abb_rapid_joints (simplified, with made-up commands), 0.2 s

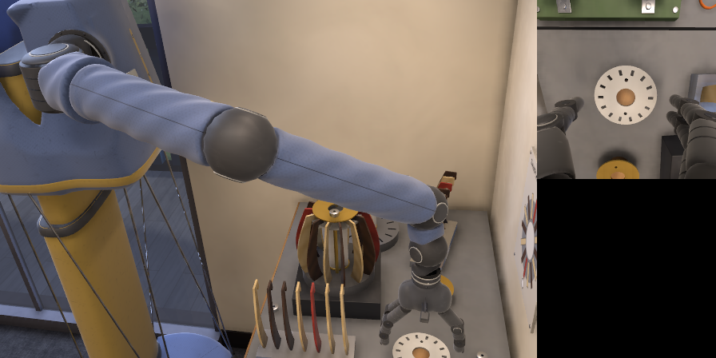R joints 91 36 -127 75 -55 10 -40, 871 -379 84, -1 1 -100, -99 15 1, 140, tips 0 -82 177, 15 81 179, -15 81 178. Torso joints 889. Base. Camera 761 -1310 1071, -18 84 -51, 98 16 -10
MoveAbsJ [91.1,35.6,-126.9,74.6,-55.0,10.1,-39.9], v10, fine, tool0;
g_MoveTo 140.2;
Set_thumb [0.0,-82.1,176.9];
Set_index [15.2,80.6,178.5];
Set_middle [-15.2,80.6,177.9];
Set_torso [889.2];
Set_base [0.0,0.0,0.0];

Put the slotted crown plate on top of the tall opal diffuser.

MoveAbsJ [91.2,35.7,-127.1,75.1,-54.5,9.7,-39.5], v20, fine, tool0;
g_MoveTo 140.4;
Set_thumb [0.0,-82.8,176.2];
Set_index [15.2,79.8,178.4];
Set_middle [-15.2,80.7,177.8];
Set_torso [887.6];
